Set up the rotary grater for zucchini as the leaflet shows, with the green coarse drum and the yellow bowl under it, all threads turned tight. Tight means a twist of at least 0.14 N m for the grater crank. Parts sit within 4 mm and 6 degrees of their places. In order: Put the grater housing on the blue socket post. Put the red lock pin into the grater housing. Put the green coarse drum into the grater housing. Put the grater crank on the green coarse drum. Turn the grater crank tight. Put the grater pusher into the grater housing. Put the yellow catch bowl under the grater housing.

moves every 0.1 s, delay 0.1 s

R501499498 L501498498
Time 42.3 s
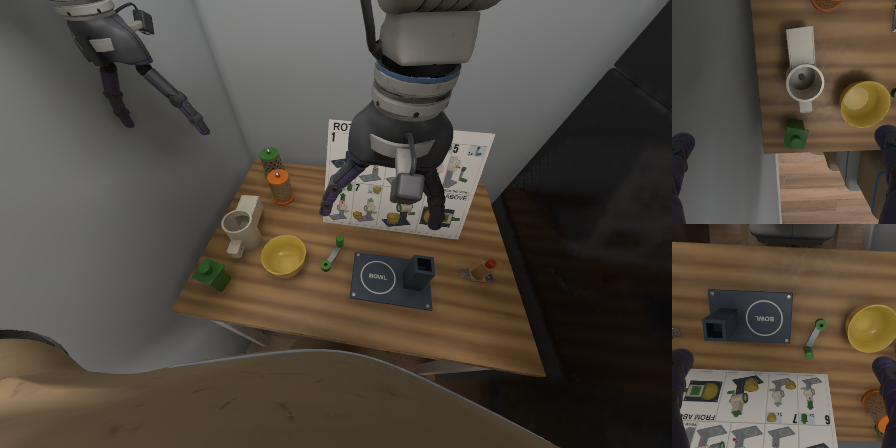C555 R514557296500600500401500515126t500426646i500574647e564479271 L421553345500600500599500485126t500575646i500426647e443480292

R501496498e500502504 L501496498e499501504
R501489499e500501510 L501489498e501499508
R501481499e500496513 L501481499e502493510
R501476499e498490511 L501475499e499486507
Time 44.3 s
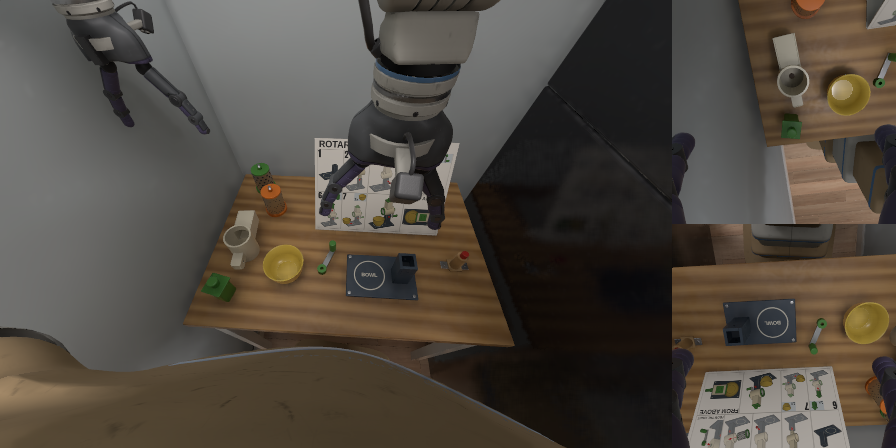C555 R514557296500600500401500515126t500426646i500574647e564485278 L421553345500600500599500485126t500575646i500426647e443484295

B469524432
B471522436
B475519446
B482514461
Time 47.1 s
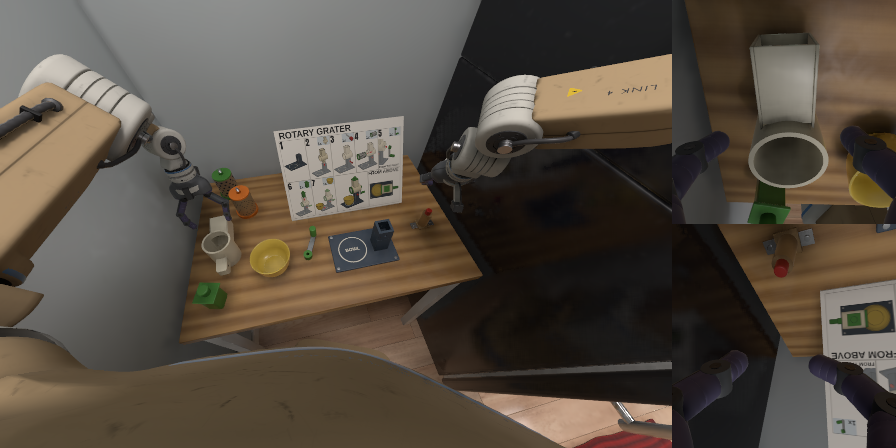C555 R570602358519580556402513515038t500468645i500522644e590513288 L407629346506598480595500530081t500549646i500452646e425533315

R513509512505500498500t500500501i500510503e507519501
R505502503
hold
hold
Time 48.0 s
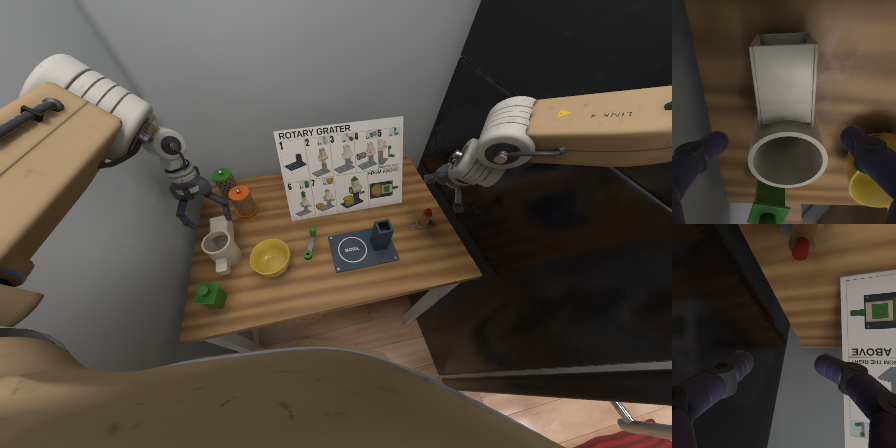C555 R574606363521576561402514516044t500469646i500530647e593521289 L408629346506598481595500530081t500549646i500451647e425533315

hold
hold
R500499499e502507500
Re510521499
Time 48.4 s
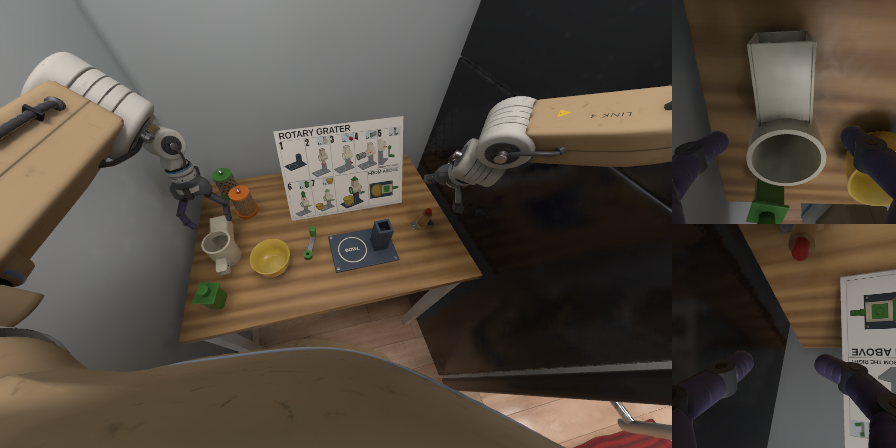C555 R574606363521576561402515516044t500469646i500530647e593521289 L408629346506598481595500530081t500549646i500451647e426533316

R500499498e514530498 L501498497
Re513533497
Re512534497
Re508533496
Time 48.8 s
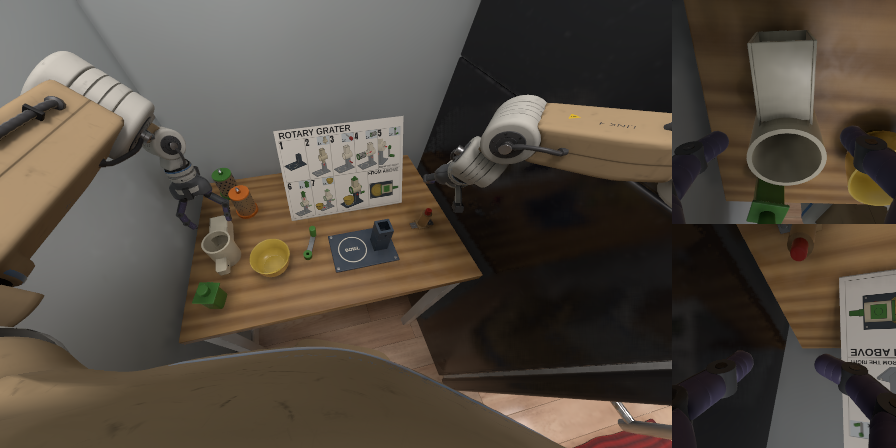C555 R574606363521577561402514516044t500469646i500530647e598531288 L408629346506598481595500530081t500549646i500451647e426533316

Re504536495
Re501534495
Re499534494
R500498499e496533494
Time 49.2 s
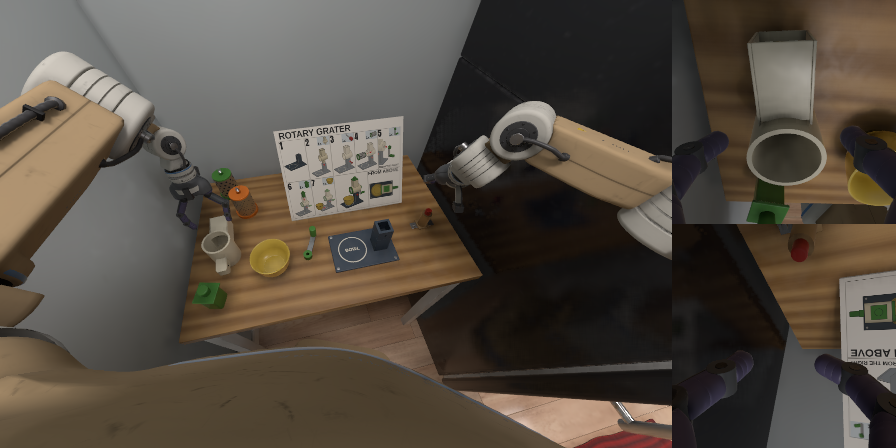C555 R574606363521577561402514516044t500469646i500530647e601545286 L408629346506598481595500530081t500549646i500451647e426532316

R500498499501500500500e493532493
Re491531493
Re489531492
Re488529492
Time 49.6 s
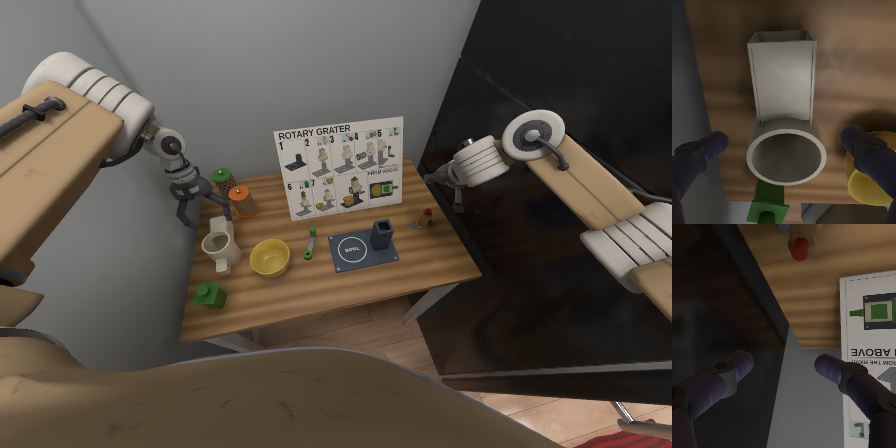C555 R574606363521577560402514516044t500469646i500530647e598559283 L408629346506598481595500530081t500549646i500451647e426532316

Re487528491
Re486527490
Re487524489
Re489522488
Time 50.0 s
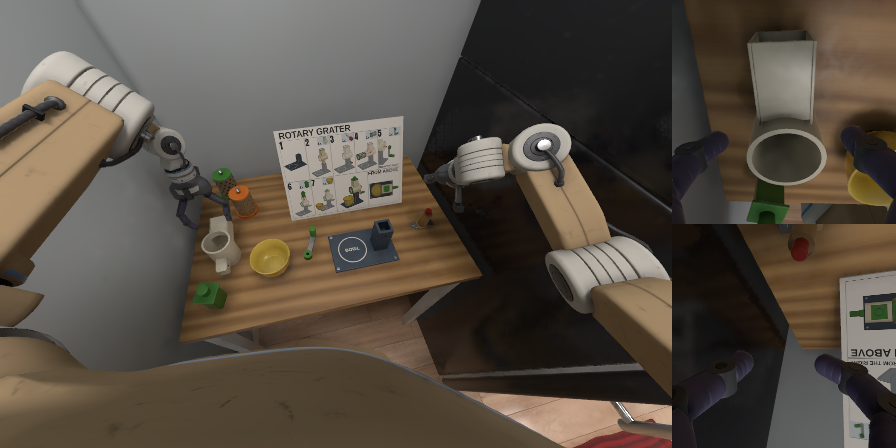C555 R574606363521577560402514515044t500469646i500530647e592571279 L408629346506598481595500530081t500549646i500451647e426532316

Re492519488
Re496513491
R500498498
hold
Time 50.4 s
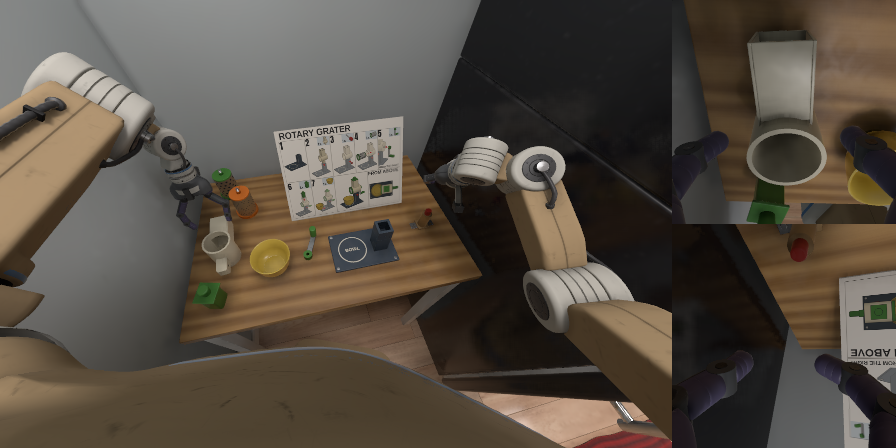C555 R574606363521577560402514516044t500469646i500530647e587581274 L408629346506598481595500530081t500549646i500451647e426533316

hold
L501509497
L502521496e494523499
L502527494e494528499
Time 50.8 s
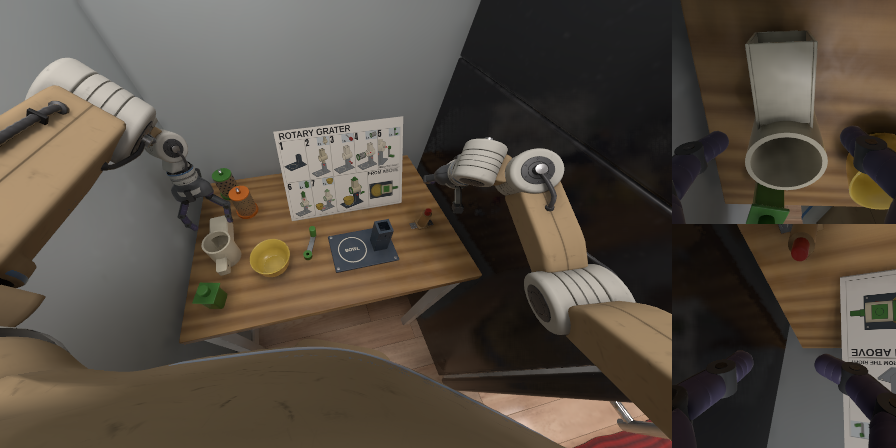C555 R574606363521576561402514516044t500469646i500530647e588581274 L408632346506598481595500530081t500549646i500451647e426534316

L503526493e495527498
L503523493e495524497
L502520494e494520496
L502515495
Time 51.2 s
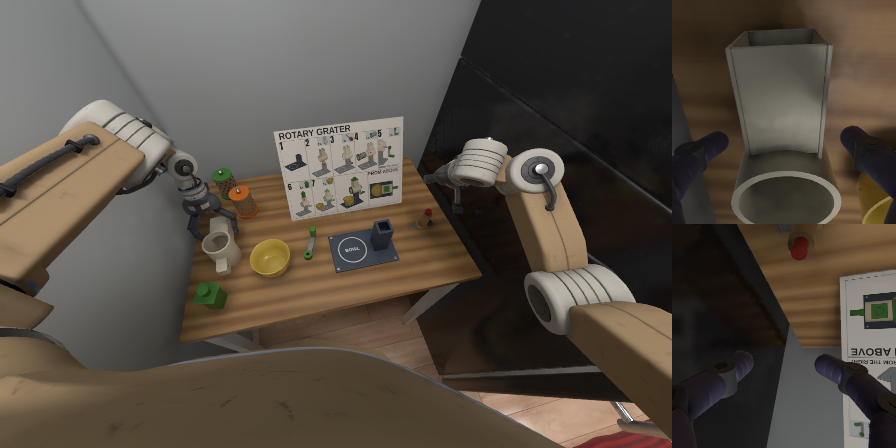C555 R574606363521576561402514516044t500469646i500530647e588580274 L409645344506598480595500530081t500549646i500451647e424546314

L502510495
L501504496
hold
L501498498
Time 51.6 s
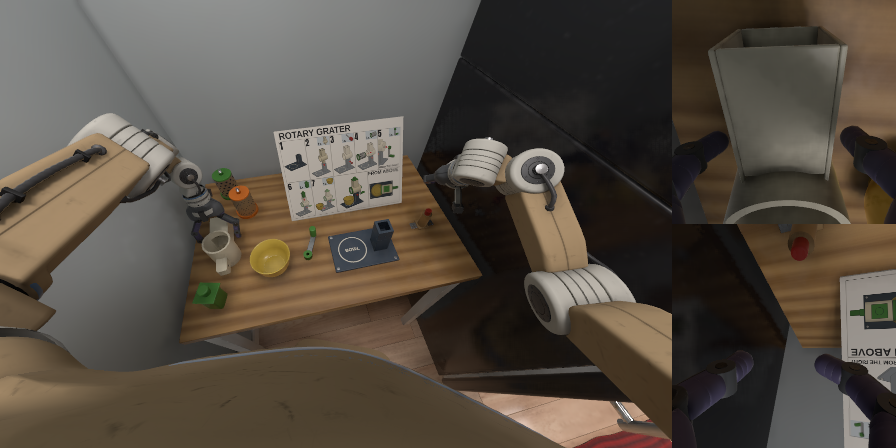C555 R574606363521576561402514516044t500469646i500530647e588580274 L409648343506598481595500530081t500549646i500451647e424549314

hold
R501500498 Lt500494500i500506500
R502512495499498503500 L501498498500501499500t500488500i500512500
R503526492498496505500 Li500512500
R505538490497494507500 Lt500492500i500512500
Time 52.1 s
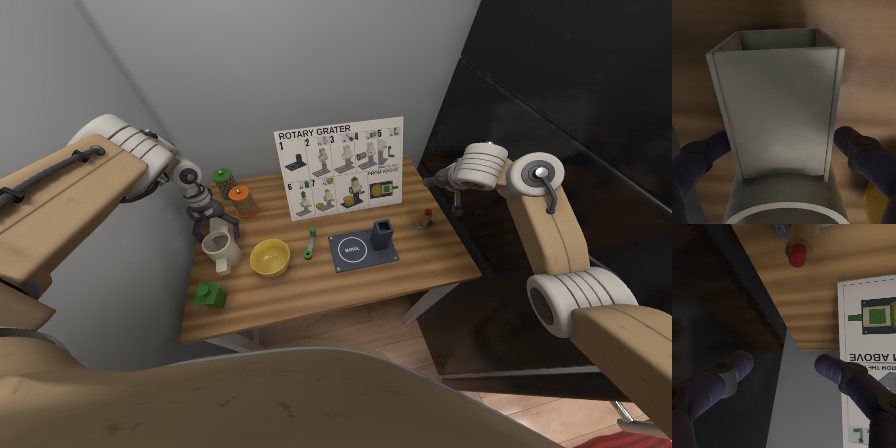C555 R575610362518578561402512514044t500469646i500530647e589581273 L409648343506598481596499529066t500541646i500458647e423549314

R506544489496493508500 L501498497t500489500i500512500
R505541489497494508500 Lt500492500i500507500
R504532491498495506500 Lt500495499i500509498
R502518494499497504500 Lt500487497i500522494
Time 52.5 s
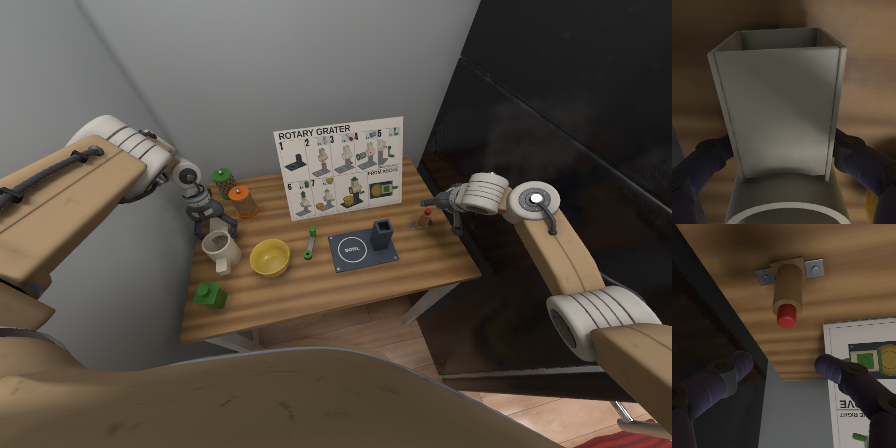C555 R576630358504582557400502504045t500469646i500530647e597585265 L409648343507598481596499529050t500534646i500467647e422549314

Lt500477493i500535487
R500499498 Lt500476492i500536486
L501496498t500473491i500537485
L501489498i500537486
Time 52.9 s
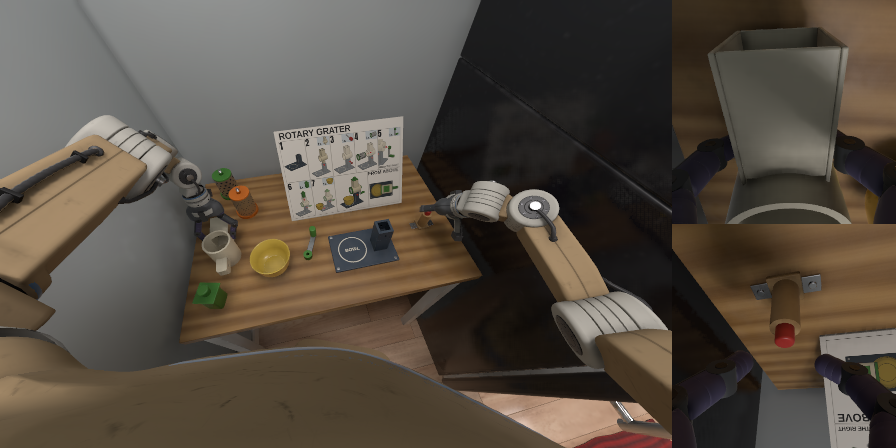C555 R576631358502582557400500504045t500469646i500530647e597585264 L409648343507598481596499529048t500533646i500469646e422549314

L501481498t500474492
L501469498501500501500
L499457501502500501500
L495449512508501502500
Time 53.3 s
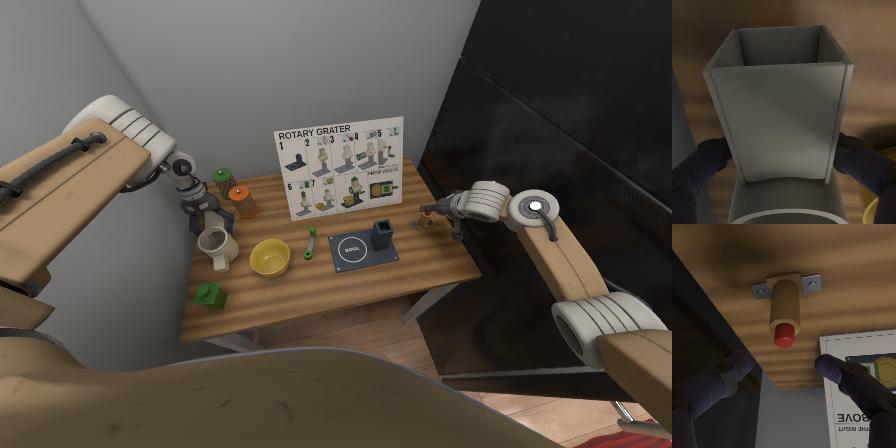C555 R576631358502582557400500504045t500469646i500530647e597585264 L409637344506598483596500529047t500532646i500469646e429540315

L490449524516504504500
L486454535523505506500
L483461542526506507500
L481464545527506508500
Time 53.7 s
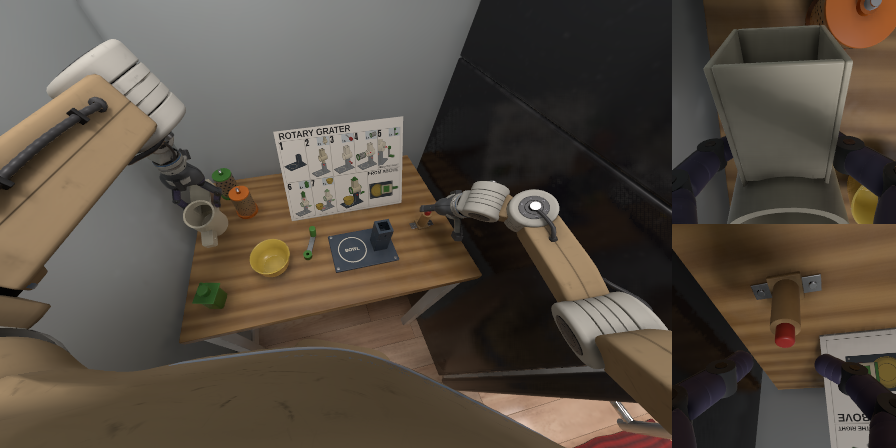C555 R576631358502582557400500504045t500469646i500530647e597585264 L402618359498599514597499522047t500532646i500469646e439527315

L480465545527506509500e510487497
L480465545528506510500
L482466545528506510500
L481465547528505511500
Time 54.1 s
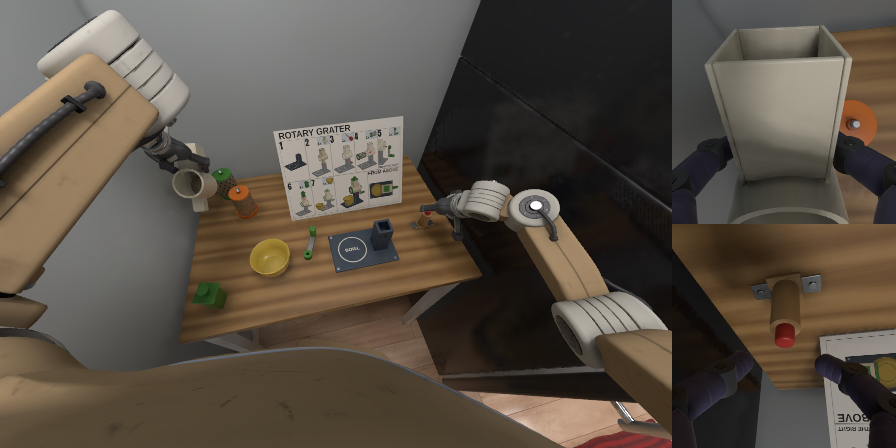C555 R576631358502582557400500503045t500469646i500530647e597585264 L394603380488585552599505514047t500532646i500469646e443523314

L482467545527504512500
L484471540525504511500
L487477532520503509500
L492486518512502505500
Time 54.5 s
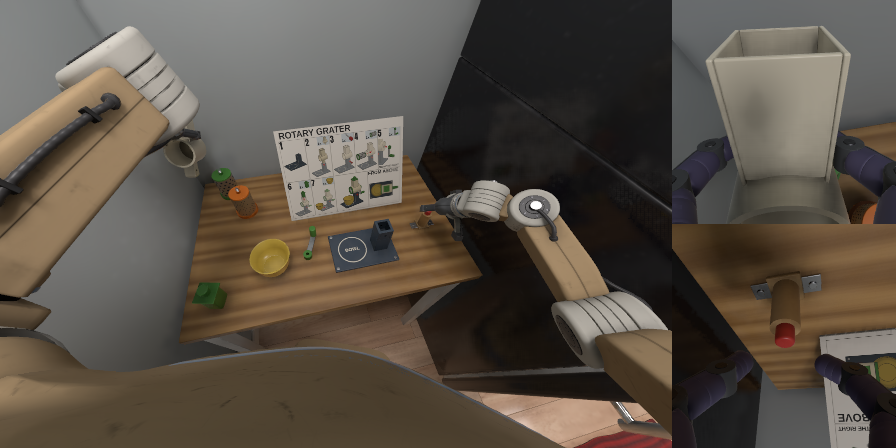C555 R576631358502582557400500504045t500469646i500530647e597585264 L386590399481560578598516512047t500532646i500469646e444527314

hold
L500498499
L501498498501499500500
hold
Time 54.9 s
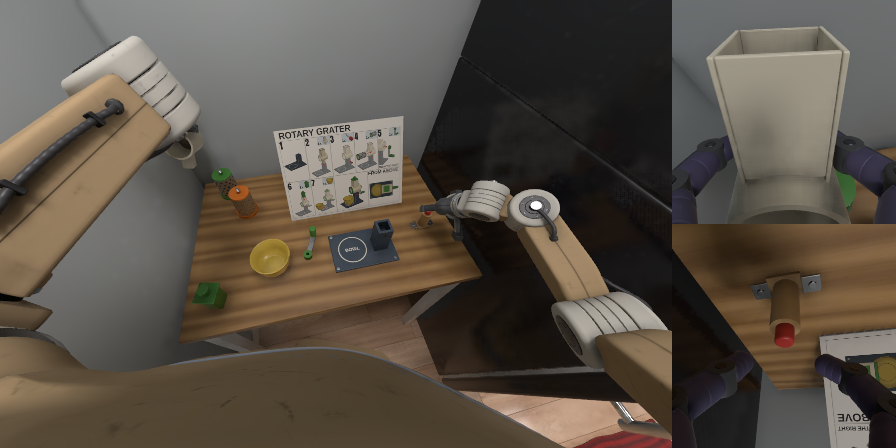C555 R576631358502582557400500504045t500469646i500530647e597585264 L386589400481556580598516512047t500532646i500469646e443528314

hold
hold
hold
R500498498 L500498499
R500497497
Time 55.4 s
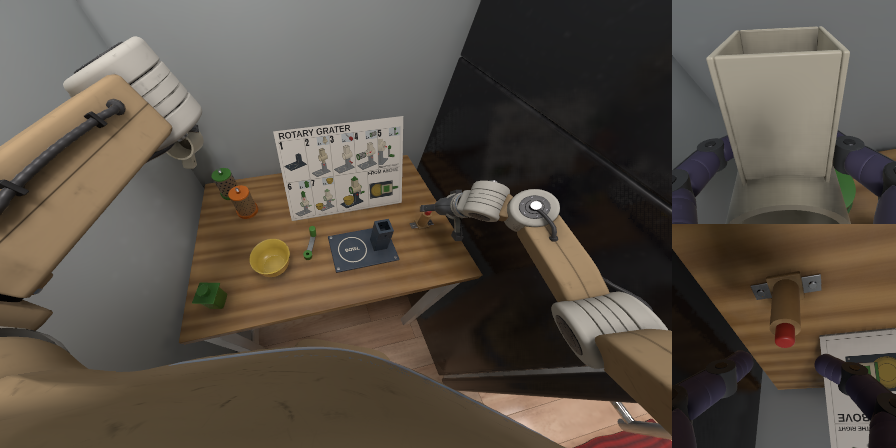C555 R576631358502582557400500504045t500469646i500530647e597585264 L386589400480556581598516513047t500532646i500469646e444528314

L500498499
hold
hold
hold
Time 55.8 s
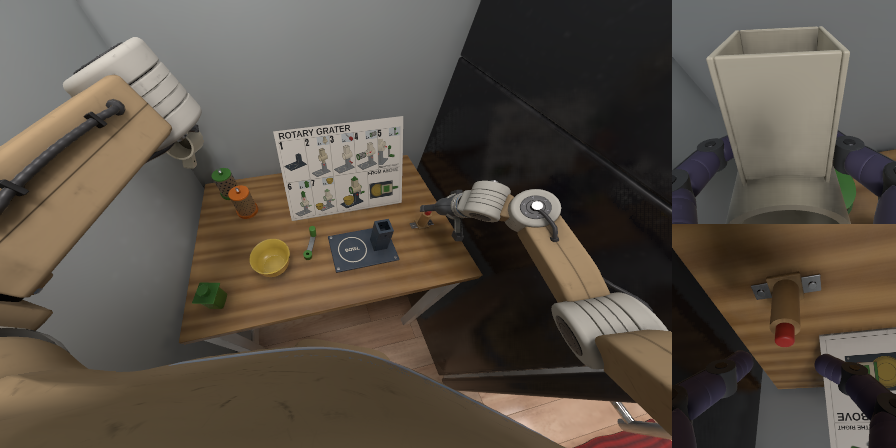C555 R576631357502582557400500504045t500469646i500530647e597585264 L386589401480556581598516513047t500532646i500469646e443528314

L500498498e502510501
Le508526499
Le509537497
R501498498 Le506538496
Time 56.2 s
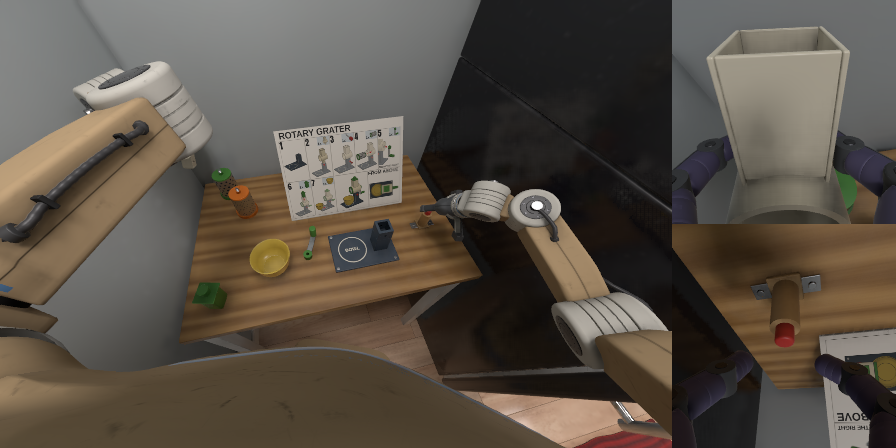C555 R576631357502582557400500504045t500469646i500530647e597585264 L385589401480556580598516513047t500532646i500469646e445533314

Le504540494
L499498498e500540493
Le496537492
Le493538490
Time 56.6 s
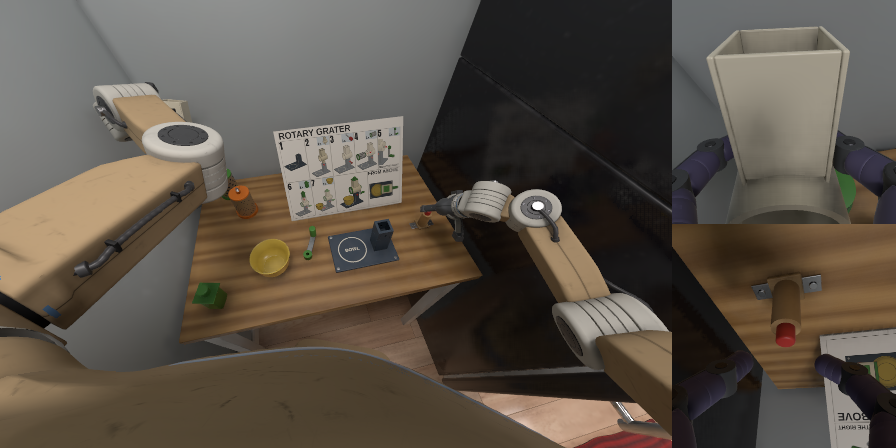C555 R576631357502582557400500504045t500469646i500530647e597585264 L385589401480556580598516513047t500532646i500469646e447553311

Le489536489
Le486535488
Le483532487
Le481529487
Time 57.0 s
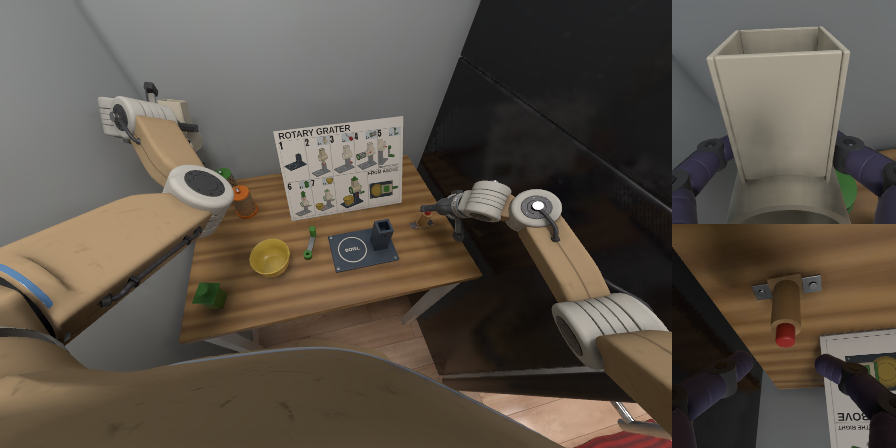C555 R576631357502582557400500504045t500469646i500530647e597585264 L386589401480557580598516513047t500532646i500469646e443565307

Le478526486
Le477523486
Le475519487
Le474516488
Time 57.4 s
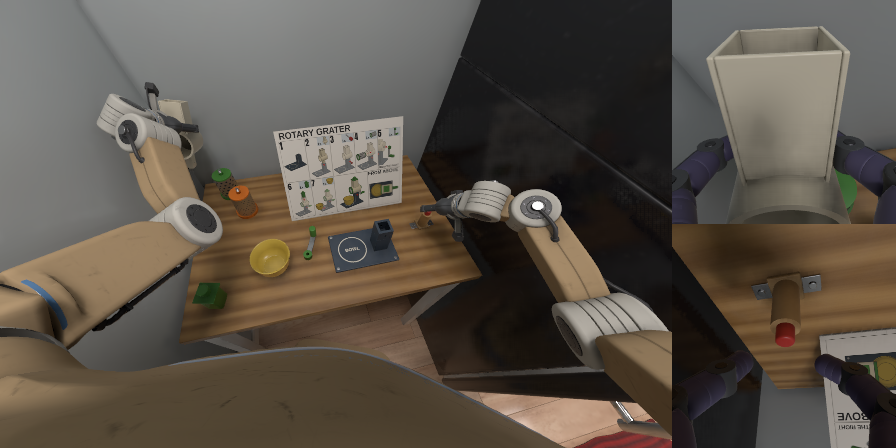C555 R576631357502582557400500503045t500469646i500530647e597585264 L386589401480557580598517513047t500532646i500469646e431579300

L500496499e473512489
L500496499e477507491
L500497498501501500500e488502496
Le497499500
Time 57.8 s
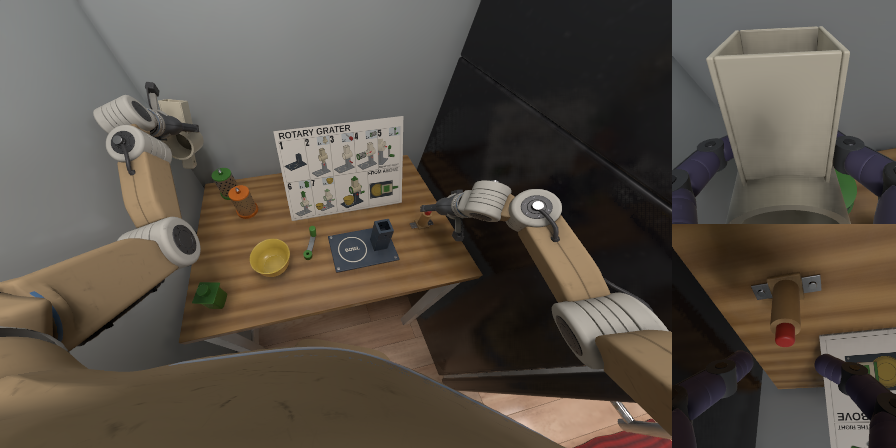C555 R576631357502582557400500504045t500469646i500530647e598585264 L386590401480557580598517513047t500532646i500469646e423583296

hold
hold
L515494495501502500500
L530492491501503499500
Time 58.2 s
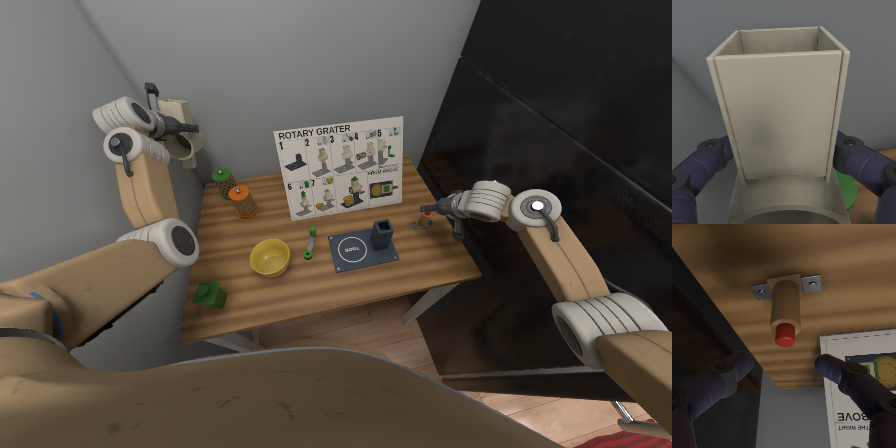C555 R576631357502582557400500504045t500469646i500530647e598585264 L386589400481556581598517512047t500532646i500469646e423583296

L544491488501504499500
L552490486501506499500
L558490484501507499500
L558490484501507498500
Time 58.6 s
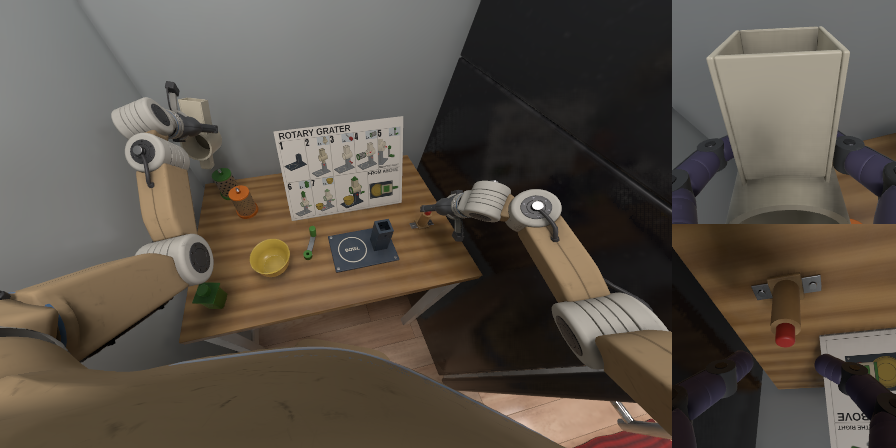C555 R576631357502582557400500504045t500469646i500530647e597585264 L405586396487555583599515505047t500532646i500469646e429588291

L559490483501507498500
L558491482501507498500
L558494479501508498500
L557496476501508498500
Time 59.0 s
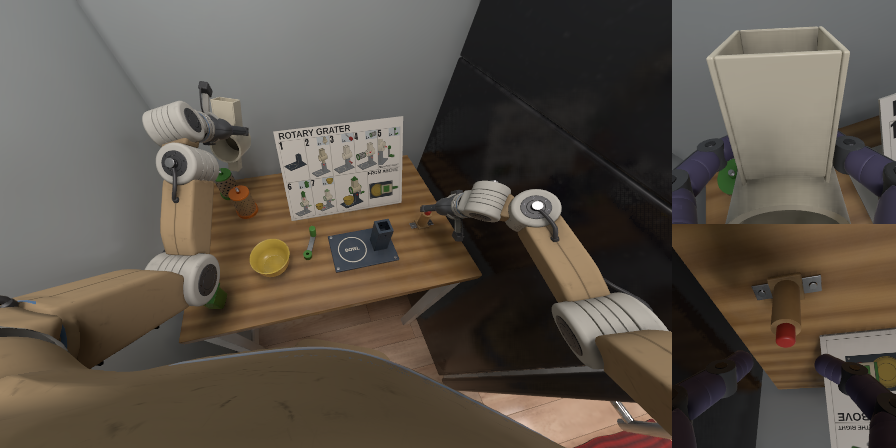C555 R576631357502582557400500504045t500469646i500530647e597585264 L430583389497554584599513495047t500532646i500469646e432592286

L554499473501509498500
L552502470501510498500
L552504467501510497500
L550506465501510497500
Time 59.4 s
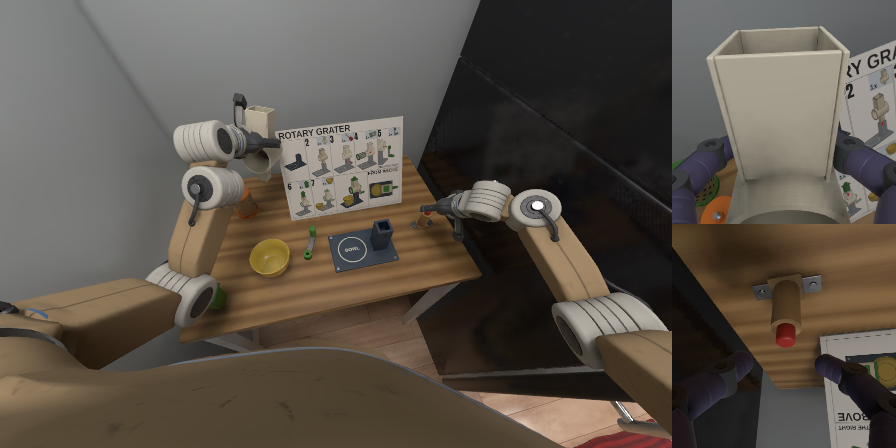C555 R576631357502582557400500504045t500469646i500530647e597585264 L454584377510552585598510483047t500532646i500469646e430596281

L547509462501511497500
L544511460501512497500e495508482
L543513458500512497500e494508481
L542514458500512497500
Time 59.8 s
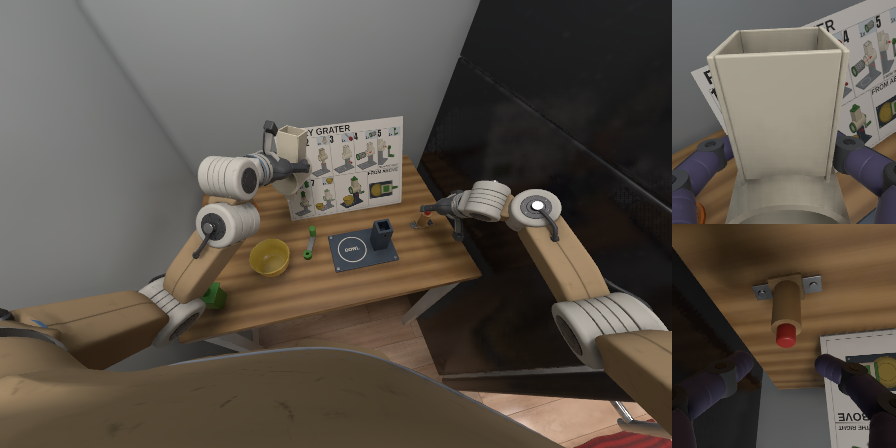C555 R576631358502582557400500504045t500469646i500530647e597585264 L473589362525550583594507468047t500532646i500469646e425599275

L544515457501513496500
L544514458501515496500
L543512463502516496500
L541511469502516495500
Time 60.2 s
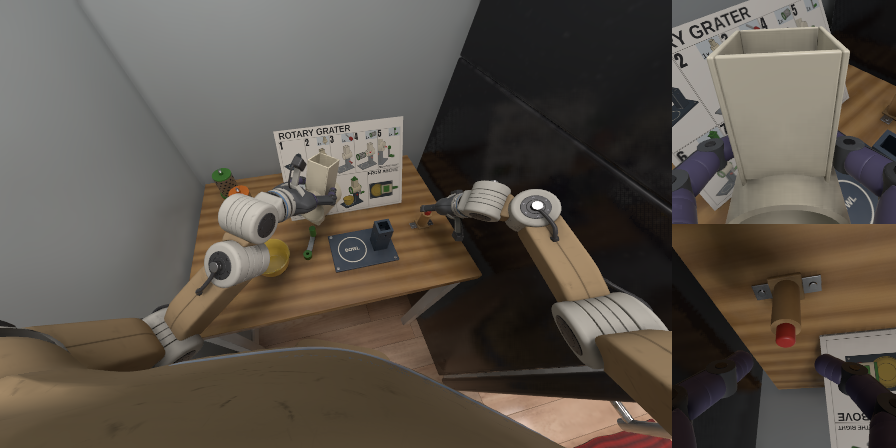C555 R576631358502582557400500504045t500469646i500530647e597585264 L492596345543548577587503450047t500532646i500469646e426604262

L544511476503520494500e506502487
L545510484503524493500e495498513
L545509492503527493500e494494532
L545505505505531491500e497488550
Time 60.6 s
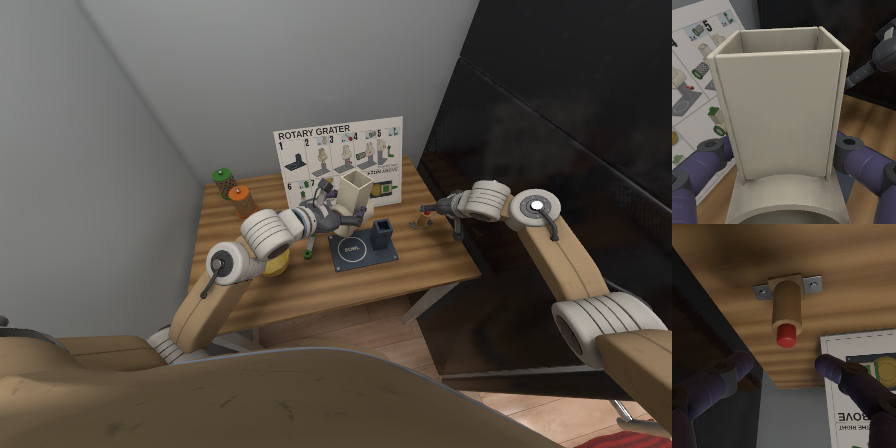C555 R576631358502582557400500504045t500469646i500530647e597585265 L511600337567540563568499427047t500532646i500469646e431605255

L544501516506533490500e501480563
L540498521506533489500
L531496519505527490500
L515495511503515494500
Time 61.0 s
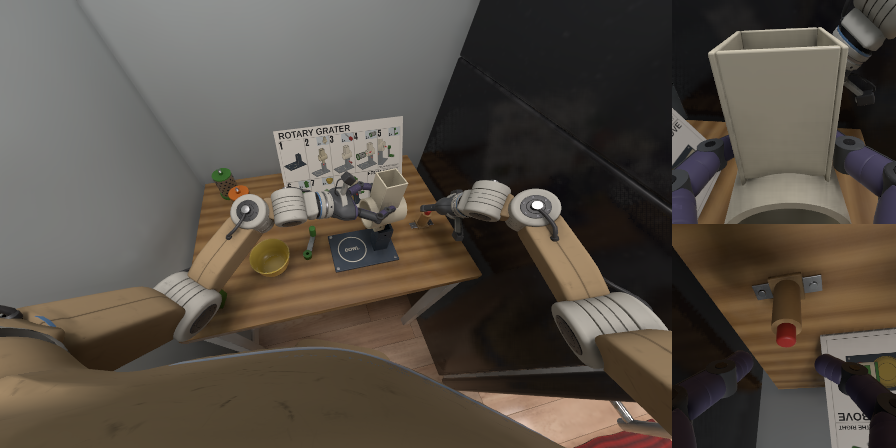C555 R576631358502582557400500504045t500469646i500530647e597585264 L531600343593524528529500404047t500532646i500469646e432598276

hold
hold
hold
R499499499
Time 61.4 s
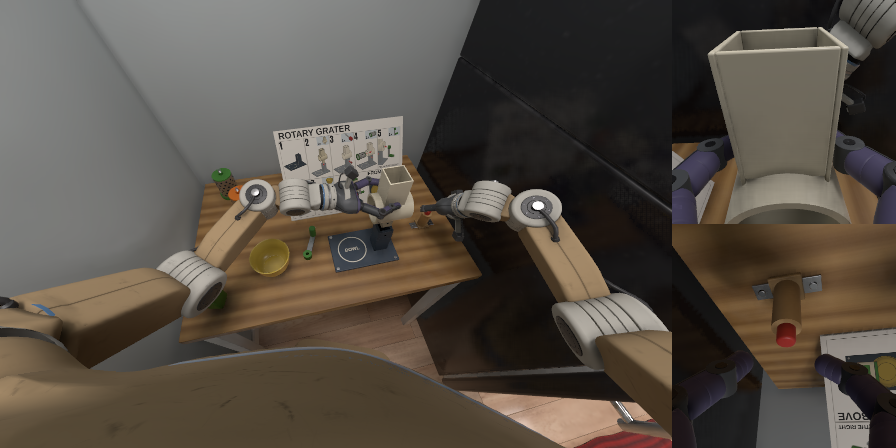C555 R576631357502582557400500504045t500469646i500530647e597585264 L533600344596520521522501402047t500532646i500469646e434593285

hold
L498498500
L498498500
L498498500
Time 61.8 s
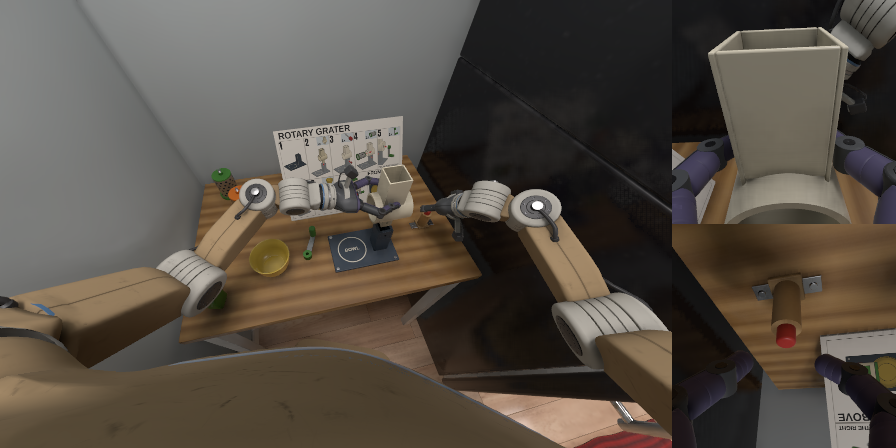C555 R576631357502582557400500504045t500469646i500530647e597585264 L533600344595521521522501402047t500532646i500469646e434593285

hold
hold
hold
L499500498500501499500
L499502497
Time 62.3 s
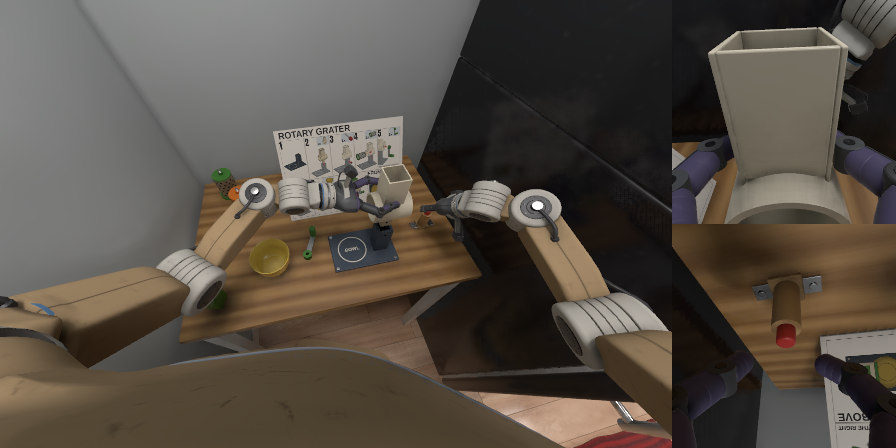C555 R576631357502582557400500504045t500469646i500530647e597585264 L533600345596520521522501402047t500532646i500469646e434593285

L499503497
L499503498
L500503499
L500504499
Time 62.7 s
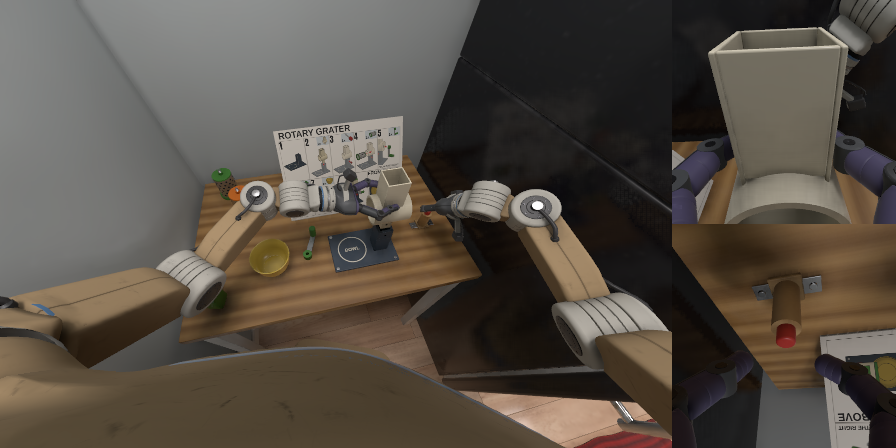C555 R576631357502582557400500504045t500469646i500530647e597585264 L533602344596520521521500402047t500532646i500469646e434593285

L499504498
L499503498
L499503499
L499504499
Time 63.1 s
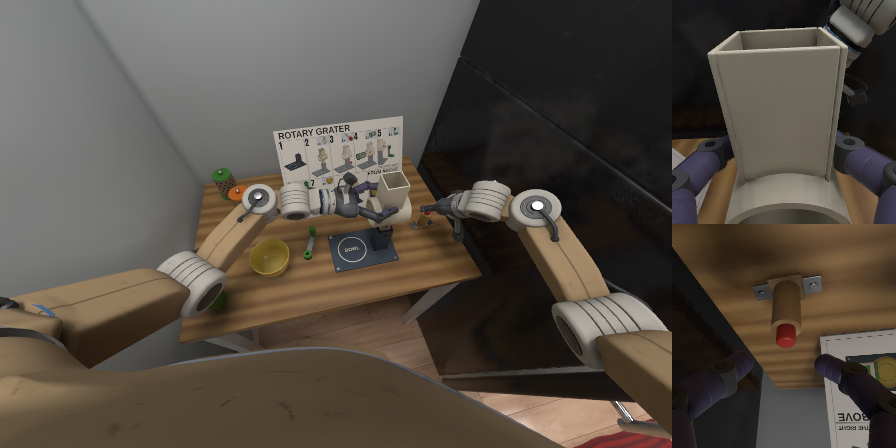C555 R576631357502582557400500504045t500469646i500530647e597585264 L533604344596520520521500402047t500532646i500469646e434593284

L499504499
L499504499
L499503499
L499504499
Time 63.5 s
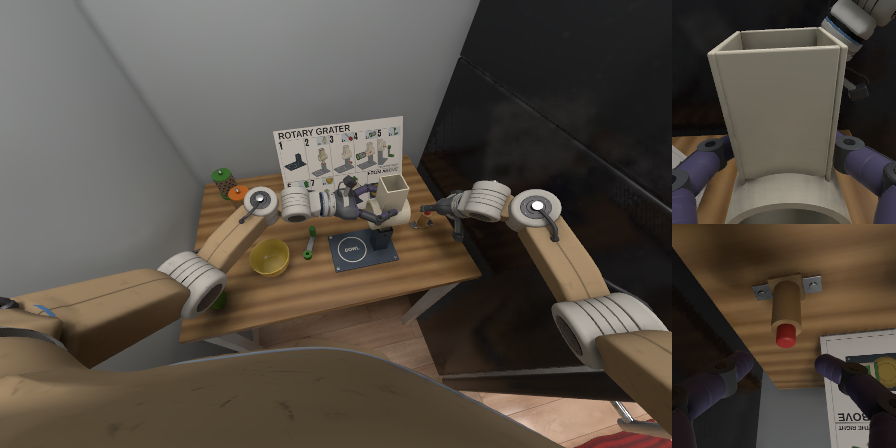C555 R576631357502582557400500504045t500469646i500530647e597585264 L533607344596520520521500402047t500532646i500469646e434593284

L499504499
L499503499
L499504499
L499504499
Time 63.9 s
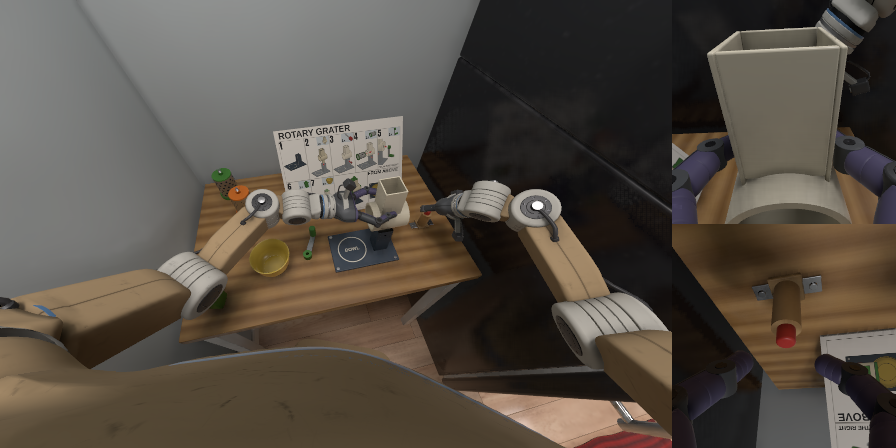C555 R576631357502582557400500504045t500469646i500530647e597585264 L533609344596520520521500402047t500532646i500469646e434593284

L499504499
L499503499
L499504498
L499504498
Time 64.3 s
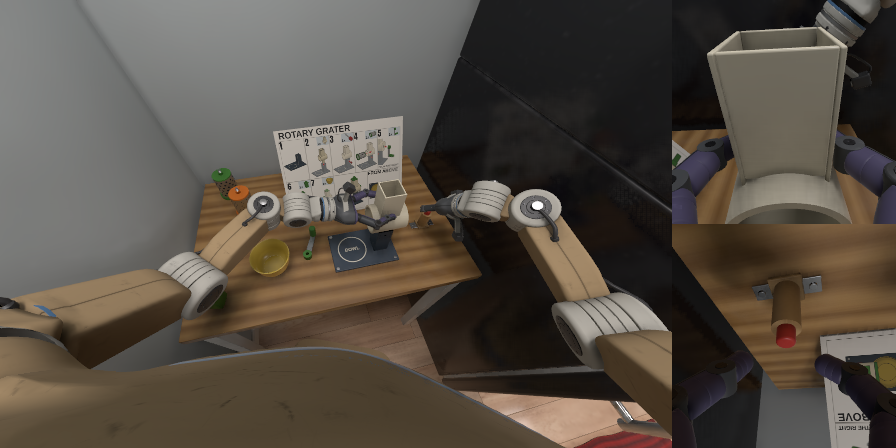C555 R576631357502582557400500504045t500469646i500530647e597585264 L533612344596520520521500402047t500532646i500469646e435594284

L499502499
hold
L499499499
hold
Lt500475492i500536487
R499504503499500500500 Lt500488497i500518496
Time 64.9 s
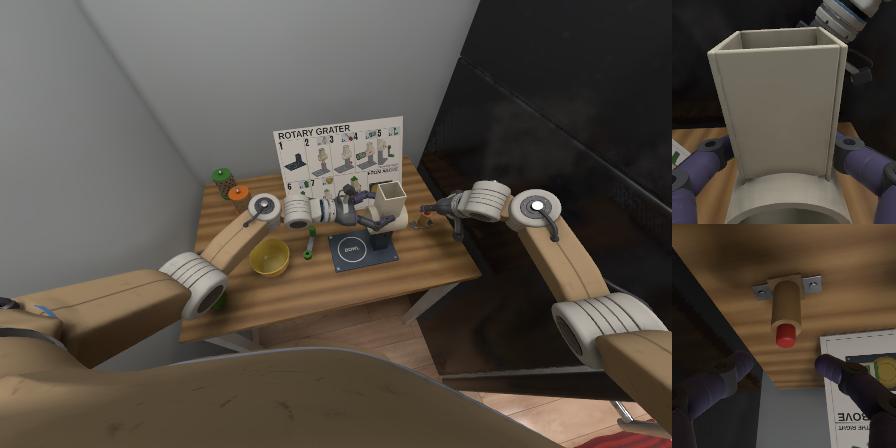C555 R576631357502582557400500504045t500469646i500530647e597585264 L533613344596520520521500402047t500532646i500469646e435593284

R498513510 L500499499501500500500t500501500i500500501
R499518513 Lt500502500i500498500
R500518512 L499499499500500500500t500504500i500496500
R500514510 Lt500511500i500488499
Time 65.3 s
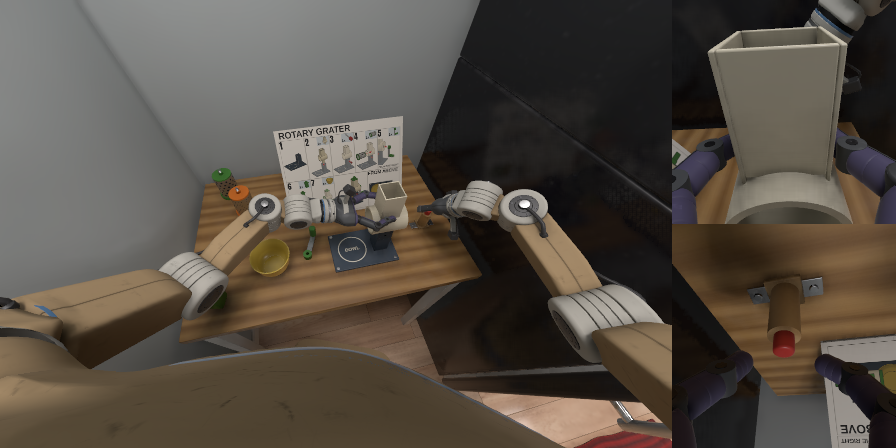C555 R576637362502583556400500504045t500469646i500530647e595583268 L533613344596520521521501402052t500535646i500467647e435594284

R500510507 Lt500515500i500485500
R500505504 L497497498t500510500i500489500
L492497497t500504500
R499499499 L487496496i500499500
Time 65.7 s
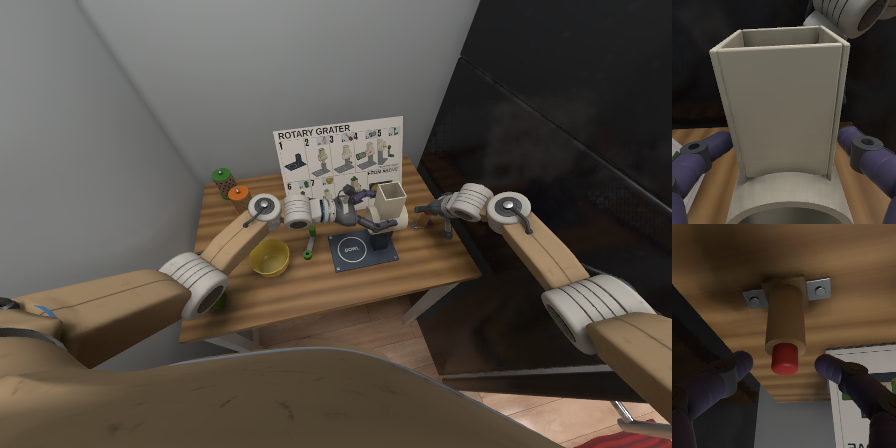C555 R576642365502583556400500504045t500469646i500530647e594582269 L532613344596520521521501402078t500548646i500453647e434594283

L483495495t500499500
L479494494
L475494494
L481495495
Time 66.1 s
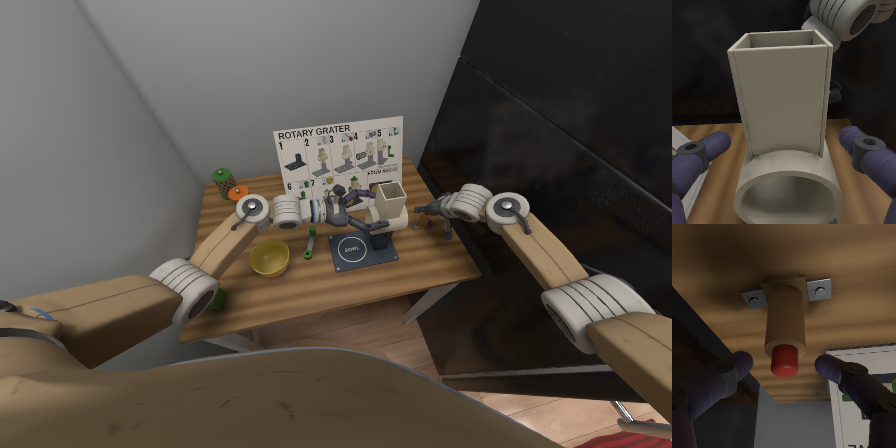C555 R576642365502583556400500503045t500469646i500530647e594582269 L526611343596520521521501402078t500548646i500453647e429595281

L491497497
hold
hold
hold
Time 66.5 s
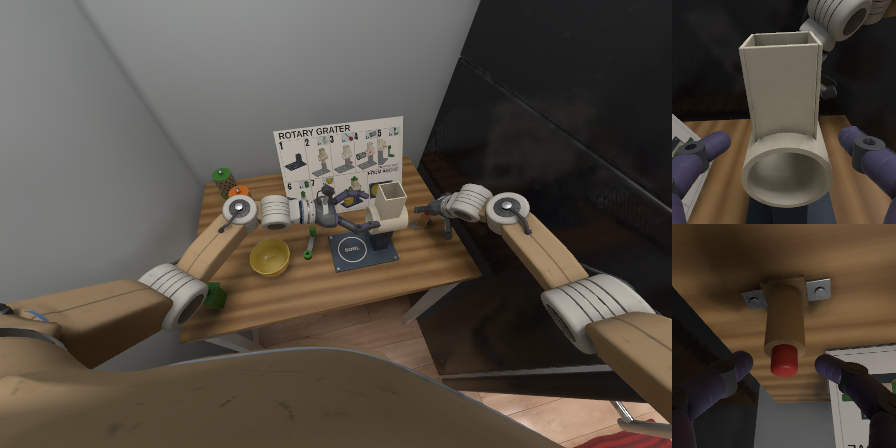C555 R576642365502583556400500504045t500469646i500530647e594582269 L521610341596520521521501402078t500548646i500453647e426596280

hold
hold
L499498498
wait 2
Rt500501500i500498500 L497499499499499500500t500501500i500499500
Rt500512500i500487500 L484502504496490503500t500507500i500493500
R499498498500501500500 L469506510493479507500
